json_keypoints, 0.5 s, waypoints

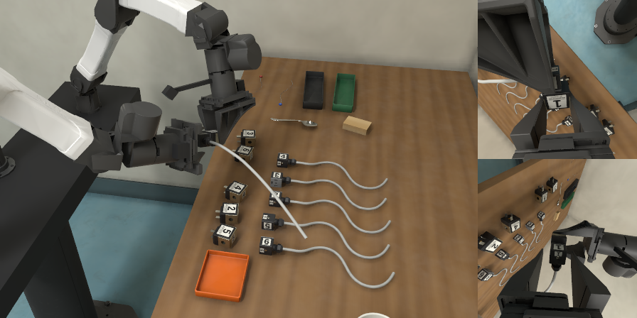R 457 33 980, 67 69 -29, -6 44 89, 52. L 485 69 964, 20 -29 -94, -74 59 -34, 40. Camera 709 -816 1610, -15 78 -61, 98 18 -1
{"right": {"points": [377.6, -49.2, 1015.1, 459.7, 17.2, 947.7, 455.1, 49.2, 1012.0]}, "left": {"points": [460.8, 103.4, 1076.3, 462.7, 86.7, 953.8, 506.8, 51.6, 973.8]}}

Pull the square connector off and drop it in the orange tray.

{"right": {"points": [380.2, -46.3, 1014.7, 461.1, 27.9, 962.6, 458.6, 44.7, 996.4]}, "left": {"points": [460.8, 103.5, 1076.3, 466.4, 83.9, 955.5, 503.1, 54.7, 972.2]}}
